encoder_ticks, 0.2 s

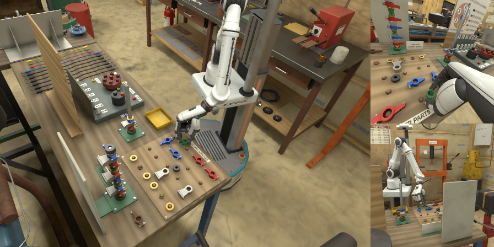R joints -62 15 138 -95 44 161, 397 353 35, 18 34 -92, 88 -47 0, 11, tips 22 43 176, 22 89 178, 9 62 96, -14 58 86, -30 58 78. Torso joints 502. Base. Camera 755 1105 983, -30 -64 -71, -93 35 8
1339,2213,3620,967,2544,3884,11,22,43,176,22,89,178,9,62,96,-14,58,86,-30,58,78,502,0,0,2048

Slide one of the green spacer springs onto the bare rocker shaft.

1340,2188,3621,997,2547,3844,0,22,49,175,23,83,176,9,62,92,-14,59,82,-30,58,76,502,0,0,2048
